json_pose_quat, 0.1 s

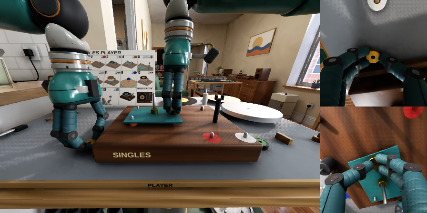R 455 -38 90, 0 1 -100, -96 29 0, 5, tips 0 -9 142, 12 11 146, -12 15 146. L 398 159 29, -3 0 -100, 96 -28 -3, 15, tips 0 17 145, 12 -15 146, -12 -15 147. Base. Head 0 19. Camera 192 0 178, 95 0 -32, 0 -100 0
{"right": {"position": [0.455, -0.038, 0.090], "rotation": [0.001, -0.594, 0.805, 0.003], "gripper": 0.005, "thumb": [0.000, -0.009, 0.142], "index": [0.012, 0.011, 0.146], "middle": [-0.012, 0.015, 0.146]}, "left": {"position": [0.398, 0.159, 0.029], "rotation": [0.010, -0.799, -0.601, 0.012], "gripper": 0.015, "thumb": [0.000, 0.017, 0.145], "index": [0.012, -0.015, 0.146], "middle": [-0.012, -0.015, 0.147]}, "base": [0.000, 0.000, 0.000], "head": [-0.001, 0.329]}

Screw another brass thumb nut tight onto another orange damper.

{"right": {"position": [0.457, -0.038, 0.091], "rotation": [0.002, -0.592, 0.806, 0.003], "gripper": 0.030, "thumb": [0.000, -0.026, 0.146], "index": [0.012, 0.024, 0.146], "middle": [-0.012, 0.024, 0.147]}, "left": {"position": [0.398, 0.159, 0.036], "gripper": 0.000, "thumb": [0.000, 0.010, 0.143], "index": [0.012, -0.008, 0.144], "middle": [-0.012, -0.009, 0.145]}}
